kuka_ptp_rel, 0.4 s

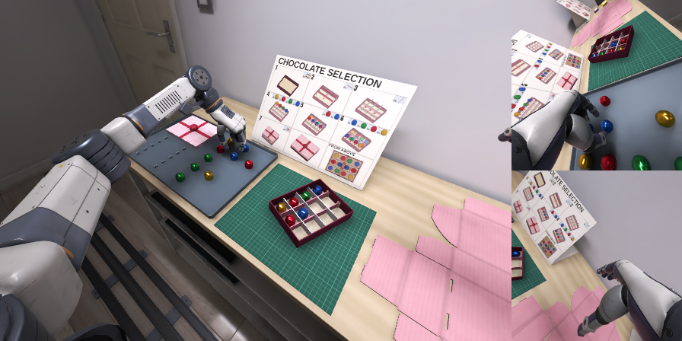R joints 112 72 -77 117 -95 91 -136, 476 -319 272, 0 0 -100, 100 0 0, 96, tips 15 -12 123, 21 106 124, 4 106 125, -13 107 122, -28 104 102. L joints 75 36 -62 57 105 -88 -73, 639 238 50, 0 1 -100, 2 100 1, 18, tips 15 -23 124, 15 -70 125, 7 -44 74, -10 -40 66, -22 -39 60. Torso joints 570. Base. Head 15 44. Camera 129 22 483, 69 19 -70, 26 -96 0

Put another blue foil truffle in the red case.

R: PTP_REL {A1 0.01, A2 0.05, A3 0.01, A4 0.03, A5 0.02, A6 0.00, A7 -0.01}
L: PTP_REL {A1 -1.85, A2 -0.25, A3 0.08, A4 -0.52, A5 -0.61, A6 1.35, A7 -1.37}
L: GRIP(18.8)
